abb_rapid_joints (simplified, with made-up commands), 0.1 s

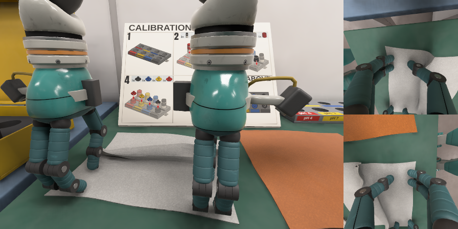R joints 110 47 -91 122 -92 74 108, 364 -49 840, -1 -1 -100, -99 17 1, 29, tips 0 -24 145, 12 22 146, -12 23 146. L joints 106 61 -91 123 -92 73 75, 395 131 839, -2 1 -100, 99 -17 -2, 28, tips 0 23 146, 12 -22 147, -12 -22 147. Torso joints 425. Base. Head 0 20. Camera 195 0 999, 94 0 -34, 0 -100 0
T_ROB_R: MoveAbsJ [109.9,46.9,-90.9,121.7,-92.3,73.6,107.8], v10, fine, tool0;
T_ROB_R: g_MoveTo 28.8;
T_ROB_R: Set_thumb [0.0,-23.5,145.2];
T_ROB_R: Set_index [11.5,22.3,146.4];
T_ROB_R: Set_middle [-11.5,22.5,146.3];
T_ROB_L: MoveAbsJ [106.2,61.2,-90.9,122.8,-91.7,73.1,74.7], v10, fine, tool0;
T_ROB_L: g_MoveTo 27.9;
T_ROB_L: Set_thumb [0.0,23.0,145.7];
T_ROB_L: Set_index [11.5,-21.8,146.7];
T_ROB_L: Set_middle [-11.5,-22.1,146.6];
Set_torso [424.9];
Set_base [0.0,0.0,0.0];
Set_head [-0.1,20.1];

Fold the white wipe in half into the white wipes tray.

T_ROB_R: MoveAbsJ [109.5,46.6,-91.2,121.5,-93.0,73.3,107.9], v40, fine, tool0;
T_ROB_R: g_MoveTo 29.2;
T_ROB_R: Set_thumb [0.0,-24.2,145.6];
T_ROB_R: Set_index [11.5,22.9,147.0];
T_ROB_R: Set_middle [-11.5,23.0,146.3];
T_ROB_L: MoveAbsJ [105.7,60.9,-91.1,122.8,-92.4,72.8,75.0], v30, fine, tool0;
T_ROB_L: g_MoveTo 28.0;
T_ROB_L: Set_thumb [0.0,23.1,146.1];
T_ROB_L: Set_index [11.5,-22.1,146.8];
T_ROB_L: Set_middle [-11.5,-21.5,146.4];
Set_base [0.1,0.0,0.0];
